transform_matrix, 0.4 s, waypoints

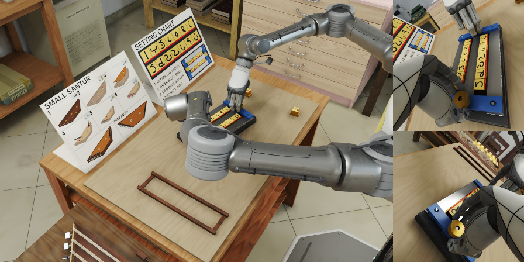R 628 -98 893, 1 -1 -100, -13 99 -1, 34, tips 14 26 134, 26 76 135, 7 75 135, -11 44 71. L 678 131 894, -4 -1 -100, -35 94 0, 34, tips 14 -25 134, 26 -76 136, 6 -76 135, -11 -43 71. Base. Camera 115 921 1843, 41 -59 -70, -82 -57 0
right matrix: -0.991 -0.134 0.007 0.628 -0.134 0.991 -0.006 -0.098 -0.006 -0.007 -1.000 0.893; gripper: 0.034; thumb: 0.014 0.026 0.134; index: 0.026 0.076 0.135; middle: 0.007 0.075 0.135; ring: -0.011 0.044 0.071
left matrix: -0.934 -0.354 -0.043 0.678 -0.353 0.935 -0.014 0.131 0.045 0.002 -0.999 0.894; gripper: 0.034; thumb: 0.014 -0.025 0.134; index: 0.026 -0.076 0.136; middle: 0.006 -0.076 0.135; ring: -0.011 -0.043 0.071
base: 0.000 0.000 0.000

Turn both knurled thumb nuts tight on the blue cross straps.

right matrix: -0.831 -0.556 -0.004 0.627 -0.556 0.831 -0.001 -0.098 0.004 0.002 -1.000 0.894; thumb: 0.015 0.026 0.134; middle: 0.007 0.076 0.135; ring: -0.011 0.044 0.070
left matrix: -0.710 -0.703 -0.030 0.676 -0.702 0.711 -0.042 0.129 0.051 -0.009 -0.999 0.895; gripper: 0.035; thumb: 0.015 -0.025 0.134; index: 0.025 -0.075 0.136
